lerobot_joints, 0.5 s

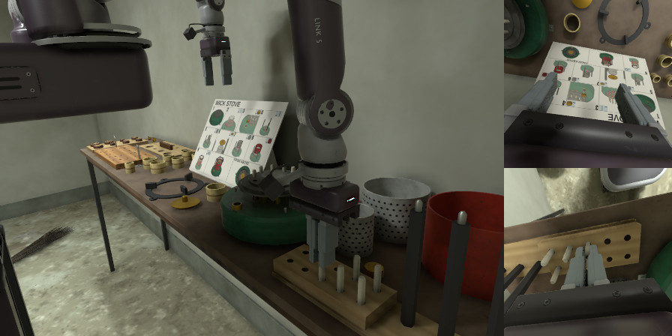R joints 31 29 76 69 1 6 -32, 303 -332 75, 0 0 -100, 0 100 0, 9. L joints 7 38 -2 101 1 43 -8, 487 240 338, 0 -1 -100, 0 100 -1, 94. Torso joints 880. Base. Camera -36 -625 352, 57 77 -28, 80 -60 -6
{"right_j1.pos": 30.6, "right_j2.pos": 29.4, "right_j3.pos": 76.2, "right_j4.pos": 69.0, "right_j5.pos": 1.4, "right_j6.pos": 5.7, "right_j7.pos": -32.1, "right_grip.pos": 9, "left_j1.pos": 7.1, "left_j2.pos": 37.8, "left_j3.pos": -2.0, "left_j4.pos": 101.3, "left_j5.pos": 0.7, "left_j6.pos": 42.8, "left_j7.pos": -7.7, "left_grip.pos": 100, "t1.pos": 879.6, "forward.pos": 0.0, "left.pos": 0.0, "turn_left.pos": 0.0}

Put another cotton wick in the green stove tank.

{"right_j1.pos": 23.9, "right_j2.pos": 11.5, "right_j3.pos": 74.2, "right_j4.pos": 83.7, "right_j5.pos": 0.8, "right_j6.pos": 10.9, "right_j7.pos": -24.6, "right_grip.pos": 0, "left_j1.pos": 7.1, "left_j2.pos": 37.9, "left_j3.pos": -2.1, "left_j4.pos": 101.2, "left_j5.pos": 0.7, "left_j6.pos": 42.9, "left_j7.pos": -7.7, "left_grip.pos": 100, "t1.pos": 879.5, "forward.pos": -0.1, "left.pos": 0.0, "turn_left.pos": 0.0}
